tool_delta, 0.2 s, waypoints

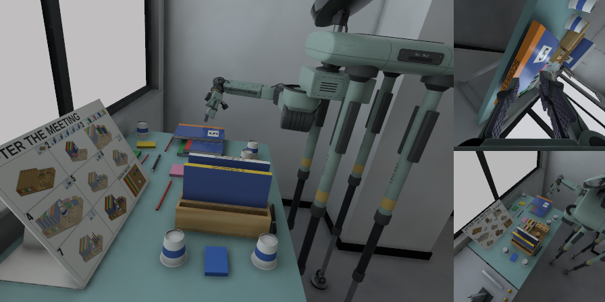R -51 396 1271, -16 48 -86, 48 -73 -49, 36. Base. Camera 1269, 4 41 91, 99 -10 0

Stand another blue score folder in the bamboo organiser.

R517471499477472538500 B500500500
